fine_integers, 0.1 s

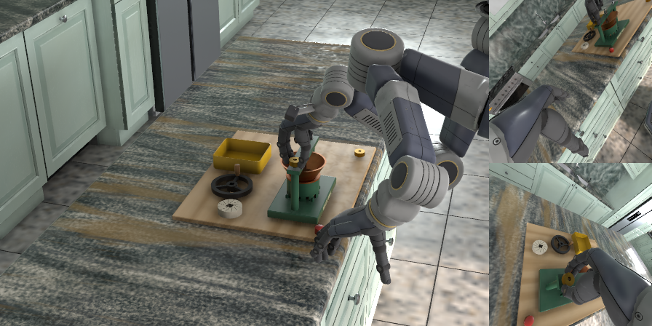R 510 -148 1043, 0 1 -100, 72 -69 -1, 22, tips 15 29 124, 24 66 126, 6 65 126, -10 40 66, -21 39 59. L 370 292 1083, 0 0 -100, -82 57 0, 96, tips 15 12 123, 21 -105 124, 4 -106 125, -13 -107 122, -28 -104 102. Base. Camera 383 1392 1865, 14 -87 -47, -99 -14 -3
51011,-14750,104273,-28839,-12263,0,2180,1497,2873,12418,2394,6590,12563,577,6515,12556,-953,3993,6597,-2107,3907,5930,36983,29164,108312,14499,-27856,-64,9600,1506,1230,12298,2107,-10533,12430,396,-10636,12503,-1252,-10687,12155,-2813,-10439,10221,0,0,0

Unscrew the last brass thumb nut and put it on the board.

50815,-14932,104330,-25095,-18764,34,428,1597,4273,12018,2294,5590,12263,577,5815,12256,-955,3972,6318,-2107,3906,5729,36836,29000,108419,14512,-27876,-65,9600,1509,1205,12307,2108,-10568,12423,399,-10640,12499,-1252,-10687,12155,-2813,-10438,10221,0,0,0
